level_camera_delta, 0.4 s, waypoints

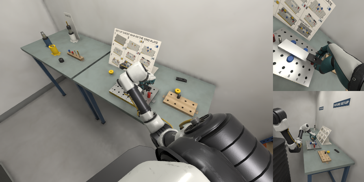R 50 536 482, 0 100 -1, 56 1 83, 22, tips 15 29 124, 24 66 125, 6 66 125, -10 43 56, -22 42 51. Base. Head -35 50. Camera 679, 0 77 64, 100 0 0

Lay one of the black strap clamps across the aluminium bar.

R511519519501499500485t503523492i498487496m500489496r499500500l500500500 B500500500
